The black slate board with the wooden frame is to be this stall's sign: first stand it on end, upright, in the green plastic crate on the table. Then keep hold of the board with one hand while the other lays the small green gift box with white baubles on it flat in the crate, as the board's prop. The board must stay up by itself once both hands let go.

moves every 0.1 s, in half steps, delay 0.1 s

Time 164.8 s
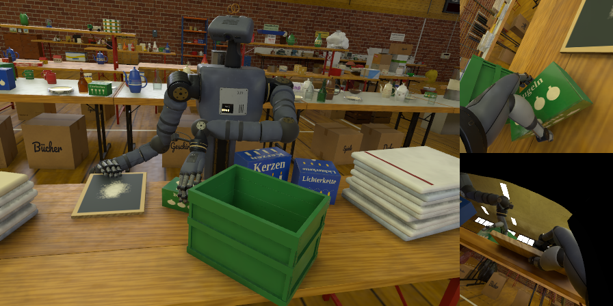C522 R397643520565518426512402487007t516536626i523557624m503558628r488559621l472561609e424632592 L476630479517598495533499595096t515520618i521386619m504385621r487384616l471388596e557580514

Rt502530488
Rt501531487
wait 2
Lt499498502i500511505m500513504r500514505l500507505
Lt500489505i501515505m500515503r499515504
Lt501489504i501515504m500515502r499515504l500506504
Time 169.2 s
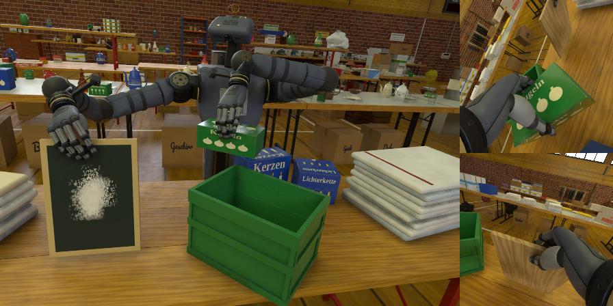C522 R420572420553583482517469407006t515538625i524560625m503559629r487560622l472561609e386575521 L507570470516599494543499590093t522515622i521406625m503407625r487409622l472396602e588534519

R523396487505518497500 L572500474500506500500e554512518
R522388499503522496500 L574498473500506500500e553510521
R519388505500524496500 L572498474500506500500e548514521
R519390505500522496500 L570498473500506500500e543518520
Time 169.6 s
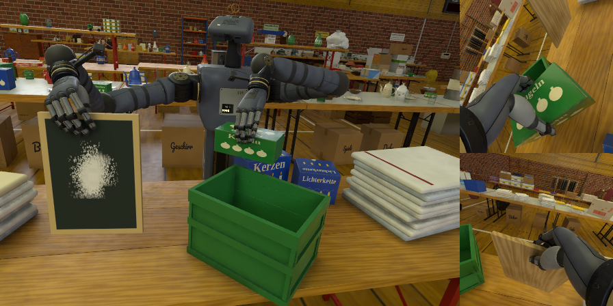C522 R424550417551583478502473404006t515538625i524560625m503559629r487560622l472561609e391566513 L522571463515599493547499588093t522515622i521406625m503407625r487409622l472396602e600537523

R518390504502522495500 L570498470499506498500e541516521
R522390502502522495500 L572498469497508499500e539514522
R532402505500522496500 L573498471500508500500e538516523
R546418504501520497500 L572498474500506500500e531518519
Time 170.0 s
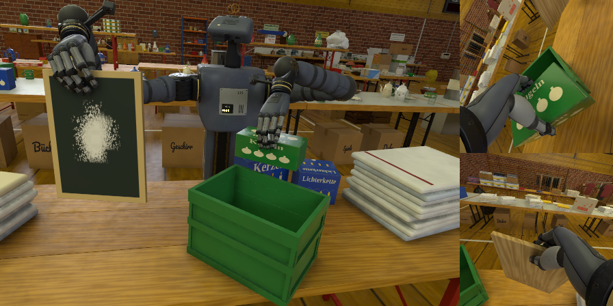C522 R429527417550581471484475404006t515538625i524560625m503559629r487560622l472561609e398554506 L538572456515598492553499585093t522515622i521406625m503407625r487409622l472396602e608541528

R565446503501518497500 L570498473500506500500e525514516
R588472502500516496500 L569500471500506500500e522512515
R603490500500514496500 L547498481e516508512
R607496500501514497500 L518496495e505500504
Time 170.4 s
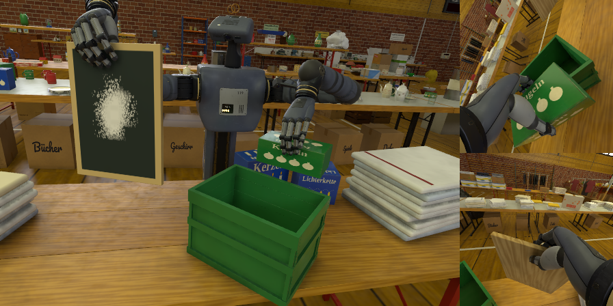C522 R445518417548580465471477407006t515538625i524560625m503559629r487560622l472561609e407549500 L554572450515599491556499583093t522515622i521406625m503407625r487409622l472396602e613544531

R607498503501514497500
R605498503501514497500
R608498502501514497500
R610498501501514497500
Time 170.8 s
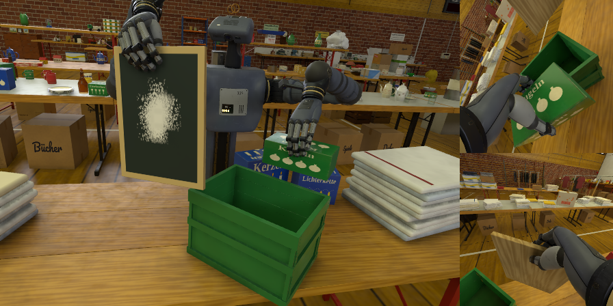C522 R469518416545580461460479411006t515538625i524560625m503559629r487560622l472561609e421546493 L554572449515599491556499583093t522515622i521406625m503407625r487409622l472396602e613544531

R610498501498514497500
R608498502498514497500 L499496503500502500500
R606498501501514497500e583474488
R606496501501514497500e588468494
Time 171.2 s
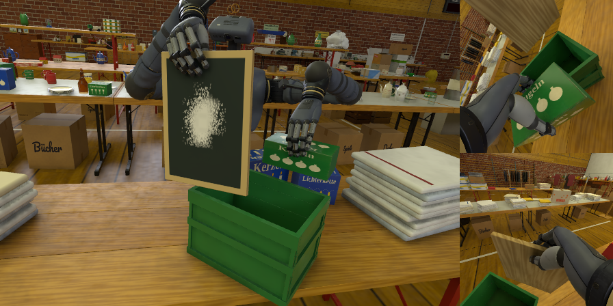C522 R493518415543579456450480416006t515538625i524560625m503559629r487560622l472561609e439542489 L554572449515599491557499582093t522515622i521406625m503407625r487409622l472396602e613544531

R607498503501514497500e594472500
R607498503501512497500e595472507
R571496504499508498500
R524496505
